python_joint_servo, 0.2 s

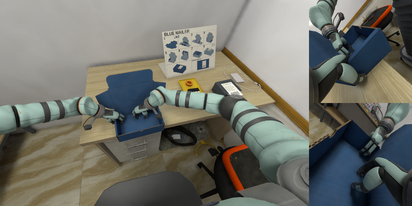R joints 58 34 -70 80 -113 48 140, 484 -26 15, 0 0 -100, 25 97 0, 26, tips 12 19 105, 17 57 105, 4 58 105. L joints 73 47 -96 83 -68 34 110, 473 108 17, 0 0 -100, -8 100 0, 12, tips 13 -38 102, 18 -61 105, 3 -63 104. Torso joints 261. Base. Head -12 47. Camera 122 -14 620, 59 -14 -80, -21 -98 2
right.servo_j([1.019, 0.598, -1.227, 1.400, -1.976, 0.835, 2.450])
right.gripper.move(0.026)
right.move_thumb(0.012, 0.019, 0.105)
right.move_index(0.017, 0.057, 0.105)
right.move_middle(0.004, 0.058, 0.105)
left.servo_j([1.269, 0.814, -1.679, 1.443, -1.180, 0.594, 1.924])
left.gripper.move(0.012)
left.move_thumb(0.013, -0.038, 0.102)
left.move_index(0.018, -0.061, 0.105)
left.move_middle(0.003, -0.063, 0.104)
torso.move(0.261)
base.move(0.000, 0.000, 0.000)
head.move(-0.209, 0.819)

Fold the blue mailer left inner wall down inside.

right.servo_j([1.002, 0.588, -1.227, 1.375, -1.962, 0.819, 2.423])
right.gripper.move(0.011)
right.move_thumb(0.014, 0.024, 0.104)
right.move_index(0.018, 0.057, 0.105)
left.servo_j([1.275, 0.803, -1.680, 1.437, -1.180, 0.595, 1.930])
left.gripper.move(0.000)
left.move_thumb(0.018, -0.065, 0.084)
left.move_index(0.017, -0.050, 0.102)
left.move_middle(0.003, -0.062, 0.103)
